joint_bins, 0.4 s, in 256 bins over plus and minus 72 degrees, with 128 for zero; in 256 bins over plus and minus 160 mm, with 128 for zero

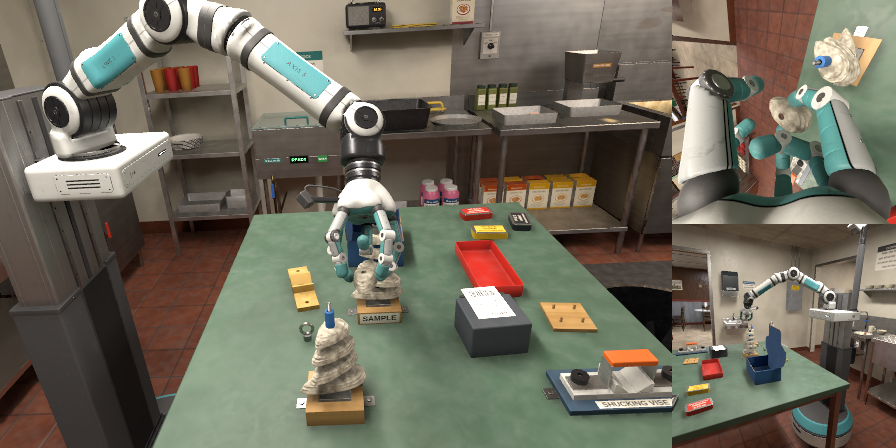R joints 21 55 70 -48 53 -37, 675 -398 270, -3 -62 -78, 69 55 -46, 47, tips 0 -49 146, 23 -10 147, -12 -17 93, -15 18 146, -47 -15 147. Torso joints 888. Base. Camera 654 -1022 633, -3 91 -41, 100 1 -5

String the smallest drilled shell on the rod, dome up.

128 131 126 127 132 126 51 128 128 128 128 128 128 128 128 128 128 128 128 128 128 128 128 128 128 128
